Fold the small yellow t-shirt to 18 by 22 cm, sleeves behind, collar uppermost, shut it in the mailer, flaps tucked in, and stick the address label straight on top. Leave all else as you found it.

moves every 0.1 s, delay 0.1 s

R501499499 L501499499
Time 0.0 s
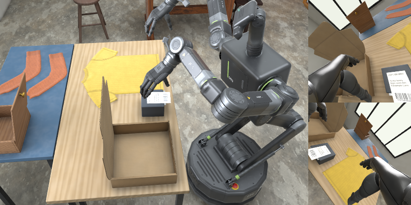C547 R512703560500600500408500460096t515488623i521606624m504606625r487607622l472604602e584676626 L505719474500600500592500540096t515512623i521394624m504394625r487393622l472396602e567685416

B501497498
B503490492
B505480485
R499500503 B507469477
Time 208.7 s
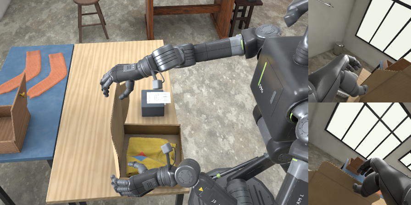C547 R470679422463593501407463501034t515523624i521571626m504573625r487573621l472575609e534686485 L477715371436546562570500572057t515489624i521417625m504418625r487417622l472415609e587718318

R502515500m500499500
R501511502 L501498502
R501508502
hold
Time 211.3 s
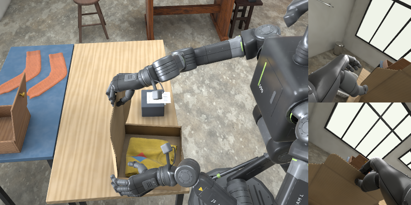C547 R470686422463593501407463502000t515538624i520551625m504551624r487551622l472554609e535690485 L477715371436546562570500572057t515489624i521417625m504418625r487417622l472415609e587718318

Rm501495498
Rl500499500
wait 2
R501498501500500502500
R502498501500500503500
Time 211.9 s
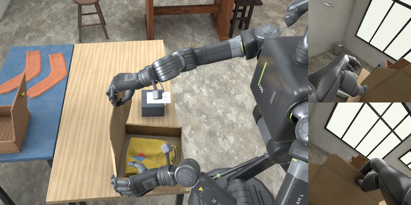C547 R470686422462593501407462502000t515538624i519551625m504551624r487550622l472553609e535690485 L477715371436546562570500572057t515489624i521417625m504418625r487417622l472415609e587718318

R502499501500500505500
R502499501500499507500
R501499501500498510500
R501500501500498511500t502523490l499499500
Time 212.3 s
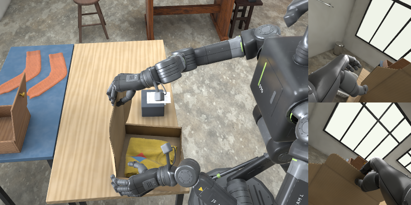C547 R470685421456590501410456500000t515538624i519551625m504551624r487550622l472553609e535692488 L477715371436546562570500572057t515489624i521417625m504418625r487417622l472415609e587718318

R501500501501498512500
R502500500500498512500l501498500
R501500501500497513500e503507513
R501501502500497513500
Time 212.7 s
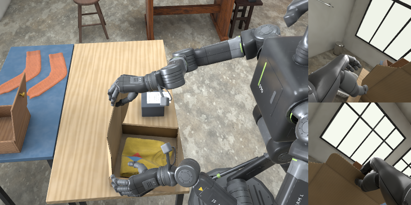C547 R469686421442581500419442497000t515538624i519552625m504551624r487549621l472552609e537695492 L477715371436546562570500572057t515489624i521417625m504418625r487417622l472415609e587718318

R501501502500497513500
R501501501500497513500
R500501502500497513500r501498499l499499500
R500503502499497513500
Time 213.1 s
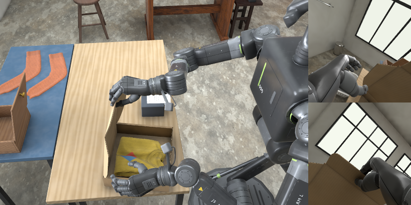C547 R469686421429570498430429493000t515538624i519552625m504550624r487549621l473551609e539699497 L477715371436546562570500572057t515489624i521417625m504418625r487417622l472415609e587718318

R500502502499497513500
R500502502499497513500
R500502502499497513500
R500503502499497513500l500498499e506507509
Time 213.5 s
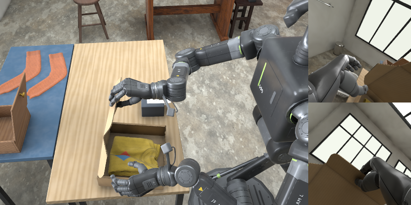C547 R468687421418557494443418491000t515538624i519552625m504550624r488549621l471551610e542703500 L477715371436546562570500572057t515489624i521417625m504418625r487417622l472415609e587718318

R499502502499498511500
R500501502499498510500
R500501502499499507500
R500501502499499506500
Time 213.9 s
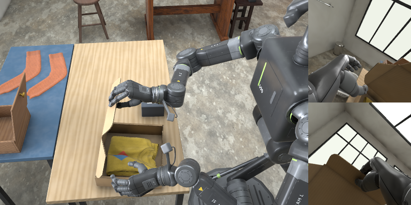C547 R467688421411546492455411490000t515538624i519552625m504550624r488549621l471550609e544705503 L477715371436546562570500572057t515489624i521417625m504418625r487417622l472415609e587718318

hold
hold
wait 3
R501497501
hold
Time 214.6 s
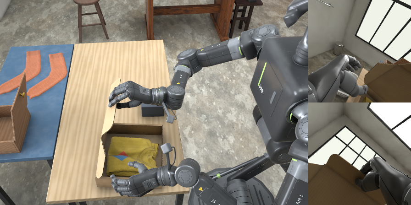C547 R467688422410543491458410490000t515538624i519552625m504550624r488549621l471550609e544706503 L477715371436546562570500572057t515489624i521417625m504418625r487417622l472415609e587718318

hold
hold
R502500501
R502501502499500502500
R502504502499500503500
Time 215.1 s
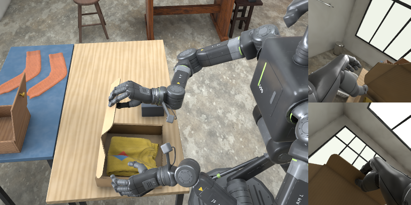C547 R467688422410543491458410490000t515538624i519552625m504550624r488549621l471550609e544706503 L477715371436546562570500572057t515489624i521417625m504418625r487417622l472415609e587718318

R502505501499499504500
R502506501500499505500
R501506501500500506500m500497499r500499499l501499500
R499507502500500507500
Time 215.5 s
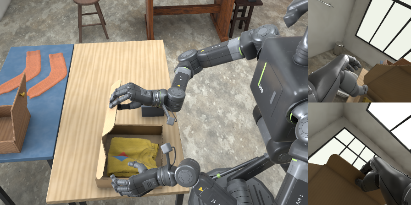C547 R468690421408539491462408490000t515538624i519552625m504550624r488549621l471550609e545708503 L477715371436546562570500572057t515489624i521417625m504418625r487417622l472415609e587718318

R497507502499500509500
R495507502499500511500
R492508502500500511500e502503498
R491509502500500511500t503521491i501484493l501497499e500501497
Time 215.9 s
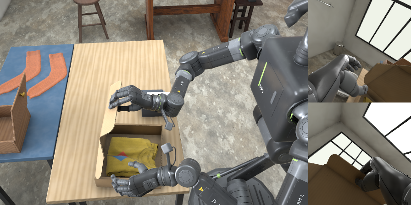C547 R466691421404526491474404490000t515539623i519552626m504551625r487550621l471551610e547710502 L477715371436546562570500572057t515489624i521417625m504418625r487417622l472415609e587718318

R491510502500500511500
R491511501500500510500i498486494m500495497
R490511500500500510500t499521491i493492497
R490511500500500509500t498520492i493488496
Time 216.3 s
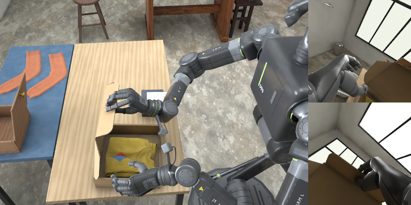C547 R463693422401511491489401490000t518540623i525553626m504551625r487550621l471550610e546711500 L477715371436546562570500572057t515489624i521417625m504418625r487417622l472415609e587718318

R491511501500500507500t499518493i496484494l503497499
R493509502500500505500i497481492m501492496r501496498l504496498
R495507502500500504500i499480491
R497506502
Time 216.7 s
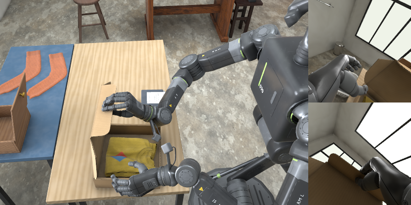C547 R460695422400501491500401489000t516541623i522554627m503552625r487551621l472550609e546711498 L477715371436546562570500572057t515489624i521417625m504418625r487417622l472415609e587718318

Ri497482492l502499499
hold
hold
Rt497520491i492489495m501494497r500499499l500501500
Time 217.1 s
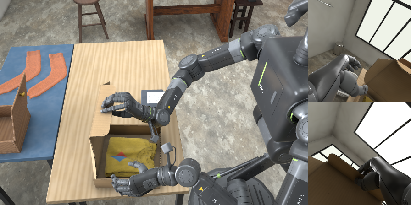C547 R460695422400499492502401489000t518539624i529552626m503551624r488550621l473549608e546711497 L477714371436546562570500572057t515489624i521417625m504418625r487417622l472415609e587718318

hold
R498504500t497520492i493485494
R497505501500500501500t499517493i496481492m501492496l502499500
R496506501500500503500
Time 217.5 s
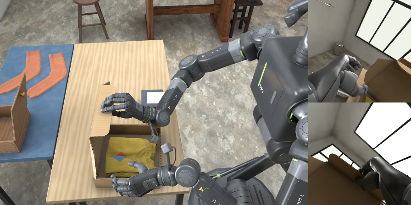C547 R459695422400499491502401489000t516542623i523555627m504553625r487552621l472551609e546711497 L477715371436546562570500572057t515489624i521417625m504418625r487417622l472415609e587718318

R494508501500500504500 L500499501
R492509502500500505500t499517493i502479491
R491510502500500506500
R490511502500500506500
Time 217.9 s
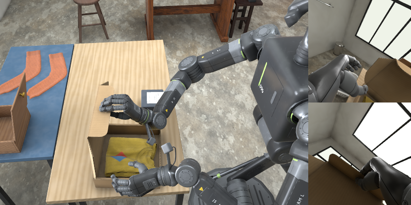C547 R457696422401491491510401489000t516541623i521554626m504553625r487552621l474550609e545710493 L477714371436546562570500572057t515489624i521417625m504418625r487417622l472415609e587718318

R490511501500500506500t498517493i497481492l500499499
R490511500500500506500i496483493l498500500
R489511500500500507500
R489511501500500506500i498481491m501491495l499501501
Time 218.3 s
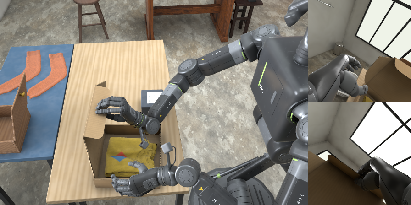C547 R453698422402480491521403489000t516541624i520554627m504553625r487552621l473549608e543709485 L477714371436546562570500572057t515489624i521417625m504418625r487417622l472415609e587718318

R490511501501500505500i500479491r501498499
R490510502500501505500
R491510502500501504500
R493509501500500503500
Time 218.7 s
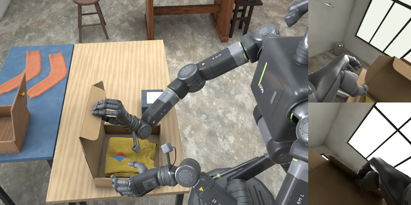C547 R449700422405470491531405489000t516540624i520554627m505553625r488552621l473550609e543707472 L477714371436546562570500572057t515489624i521417625m504418625r487417622l472415609e587718318

R495509501
R497508501500500500500
hold
hold
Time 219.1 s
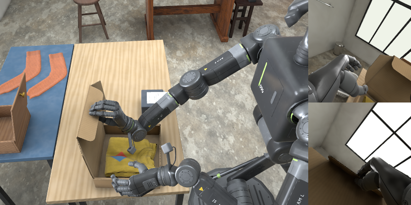C547 R448700422406467491534407489000t516540624i521554627m505553625r488552621l473550609e544706464 L477714371436546562570500572057t515489624i521417625m504418625r487417622l472415609e587718318

hold
R500506501500501496500
R502505501500501495500i499480491m500489494r500499500l500499500
R505503502501500493500
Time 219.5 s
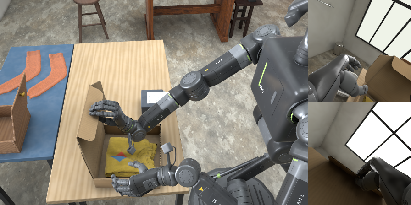C547 R448700422406468492533406489000t516540624i521554627m505553625r488552621l473550609e544707468 L477714371436546562570500572057t515489624i521417625m504418625r487417622l472415609e587718319

R508501503501500492500
R509500503501500491500
R509498503500501490500
R508497503500501490500
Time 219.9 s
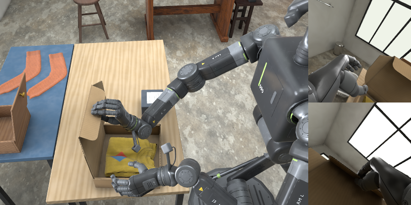C547 R451699422403477491524404488000t516540624i519554626m505553625r488552621l473549609e543709483 L477715371436546562570500572057t515489624i521417625m504418625r487417622l472415609e587718318

R508496503500500490500
R506497503500500492500
R505497503500500494500
hold
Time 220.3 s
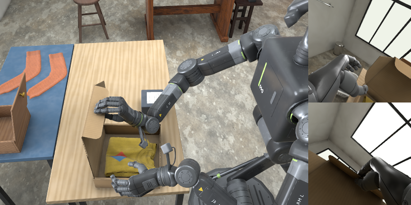C547 R453697422401487492513402489000t516540624i519553626m505552625r488551621l473549609e544710490 L477715371436546562570500572057t515489624i521417625m504418625r487417622l472415609e587718318

R501500503500500498500
hold
hold
Rt498518492i500480491l500499500
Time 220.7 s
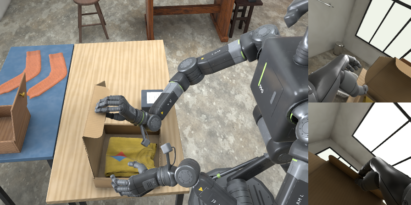C547 R454697422401490491511401489000t516540624i519553626m505552625r488551621l473549609e544710492 L477715371436546562570500572057t515489624i521417625m504418625r487417622l472415609e587718318

R501499501500500500500
Ri499481492
Ri498484493m499492496r500498499
Ri497485494
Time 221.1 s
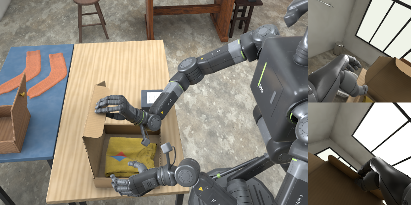C547 R454696422401490491511401489000t516539624i525552626m505551624r488551621l473548609e544710492 L477715371436546562570500572057t515489624i521417625m504418625r487417622l472415609e587718318

Rt498517493i495488495m500494497r500499500
Rt499509497i496495498m501498499r500501500
Rt501500500i501500500m501500500r500501500
Rt501499500i501500500m500501500r500502500l500501500
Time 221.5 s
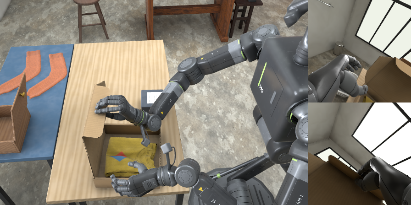C547 R454696422401490491511401489000t516538624i524553627m504552625r488551620l473548609e544710492 L477715371436546562570500572057t515489624i521417625m504418625r487417622l472415609e587718318

Rt500498500i501501500m500501500r500502500l500502500
Rt500498500i500501499m501502499r500503500l500503500
Rt500496500i501503499m501503499r500504500l500505500
Rt499491500i500510498m501510500r500509501l499514500
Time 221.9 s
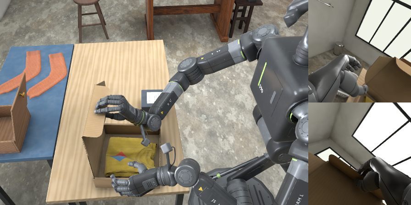C547 R454697422401490491511401489006t516535624i526557626m505555624r488554620l473552609e544710492 L477715371436546562570500572057t515489624i521417625m504418625r487417622l472415609e587718318

Rt499486500i498517498m500518500r500515501l499519500
Rt499483500i496522497m499523499r500518501l499519500
Rt500488500i495519497m499515500r500513500l500512500
Rt500495500i497506500m499505501r500508500l500506500
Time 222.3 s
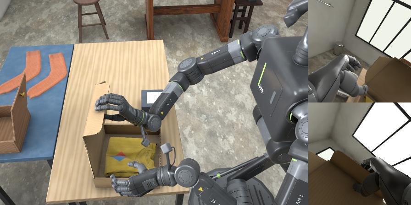C547 R454697422401490491511401488041t515520624i523577624m505576624r488571622l472572609e544710492 L477715371436546562570500572057t515489624i521417625m504418625r487417622l472415609e587718318

Rt500499500i499497502m500498501r500504500l501506500
Ri500494502
hold
hold
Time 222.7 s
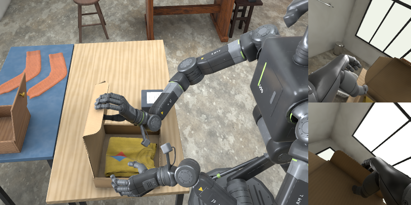C547 R454697422401490491511401489044t515517624i521577625m504576625r488577622l473579609e544710492 L477715371436546562570500572057t515489624i521417625m504418625r487417622l472415609e587718318

Ri500498500
hold
hold
R501500502
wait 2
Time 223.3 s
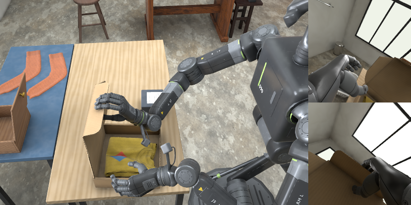C547 R454697422401490491511401489044t515517624i521577625m504576625r488577622l473579609e544710492 L477715371436546562570500572057t515489624i521417625m504418625r487417622l472415609e587718318

Ri500498501
hold
Rt500496500i500503500m500504500r500504500l500504500 Lt500504500i500496500m500496500r500496500l500496500
R500500502t500490500i500510500m500510500r500510500l500510500 Lt500509500i500491500m500490500r500491500l501494500
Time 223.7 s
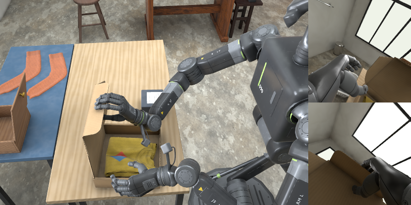C547 R454697422401490491511401488045t515517624i521577626m504577625r488578622l473580609e544710492 L477715371436546562570500572058t515490624i521416625m504417625r487416622l472414609e587718318

Rt500485500i500518499m500515500r500515500l500513498 Lt500514500i500486500m500486500r500486500l501491498
R501497502t500483500i500518499m500517500r500516500l500513496 Lt500517500i500487500m500484500r500484500l500489496
R502495501t500483500i500513500m500517500r500516500l500509496 Lt501515499i500486499m500485500r500485500l499487494
R502494501t500485499i500512499m500515500r500512500l499513494 Lm500491500l499492496
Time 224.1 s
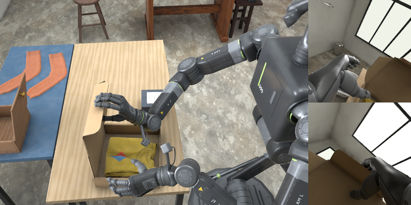C547 R453697422401490491511401488086t515497625i521598625m504597626r488597622l473594607e544710492 L477715371436546562570500572096t515509624i521399625m504398625r487397622l473400605e587718318

R503494501r500508500 Ll499495497
R504494502i500504499r500505500
R505494502499501499500
R506494502498501499500
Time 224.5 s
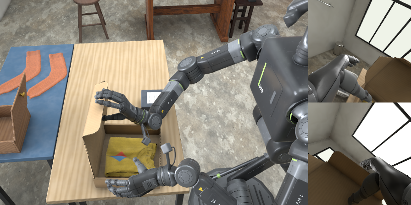C547 R455695423401491492510401489096t515488623i521606624m504606625r487606622l472604602e545710493 L477715371436546562570500572096t515512623i521394624m504394625r487393622l472396602e587718318

R509494502497500499500 Ll501501501
R515495504496500498500
R520495505495500497500 Ll501500500
R522495506494500497500 Ll500499500
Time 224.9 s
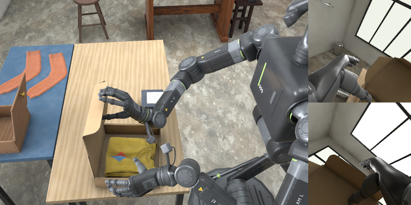C547 R460693424400494493507400494096t515488623i521606624m504606625r487607622l472604602e547712496 L477715371436546562570500572096t515512623i521394624m504394625r487393622l472396603e587718318

R522495506493500497500
R519496507491501496500
R515498507489501495500
R511500508487501493500
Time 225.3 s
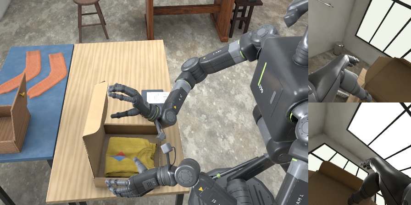C547 R467692426400499494501400506096t515488623i521606624m504606625r487607622l472604602e550716499 L477715371436546562570500572096t515512623i521394624m504394625r487393622l472396602e587718318

R509502510485501492500
R508503512483501491500e507509499
R508504514483501491500
R507506516483501491500
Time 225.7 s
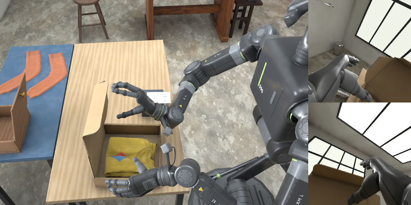C547 R471694430401510494489405529096t515488623i521606624m504606625r487607622l472604602e553721498 L477715371436546562570500572096t515512623i521394624m504394625r487393622l472396602e587718318

R506507517483501491500
R506507517483501491500
R505506517483501491500
R504507518483501491500
